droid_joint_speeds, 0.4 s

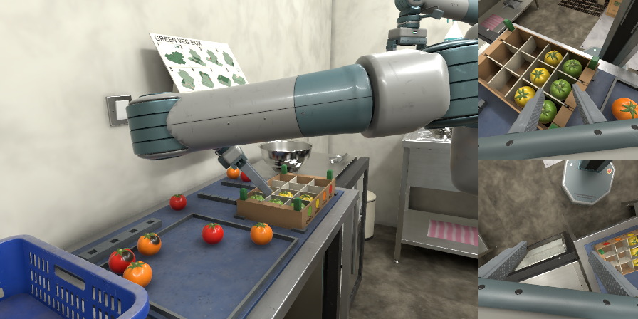R joints 124 49 -93 112 -61 102 -114, 490 -254 381, 0 0 -100, 0 100 0, 128. L joints 79 61 -87 98 -58 75 -80, 538 268 103, -22 -59 -78, -94 35 0, 58. Torso joints 772. Base. Camera -189 709 405, 87 -43 -24, -46 -89 -5

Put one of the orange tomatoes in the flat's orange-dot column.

[0.00, 0.00, 0.00, -0.01, 0.00, 0.00, 0.00, 0.00, -0.20, 0.43, -0.02, 0.08, 0.34, 0.23, -0.66, 0.55, -0.002, 0.000, 0.000, 0.000]
